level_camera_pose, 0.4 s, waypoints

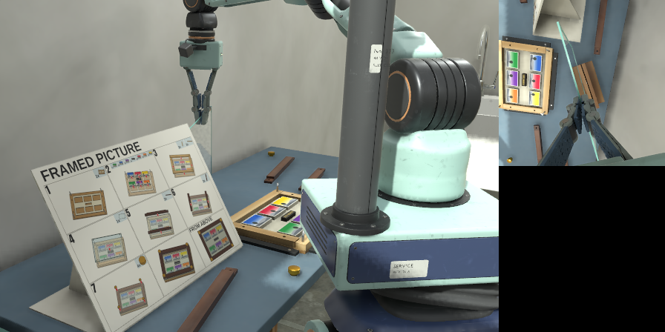R -113 279 1334, -1 100 -1, -99 0 11, 2. Base. Camera 516, 1 29 96, 100 -2 0
R472570584499600499401500511002 B500500500

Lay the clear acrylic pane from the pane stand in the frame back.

R474552583500600499402500518000
